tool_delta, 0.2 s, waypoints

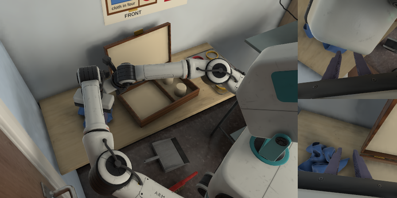R -166 739 656, -39 81 44, 78 4 63, 33. L -179 744 487, -4 100 0, 98 4 -21, 36. Base. Camera 1652, 2 77 64, 100 -2 0

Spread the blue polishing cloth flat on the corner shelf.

R477503532500500500500 L504503538500518500500 B500500500
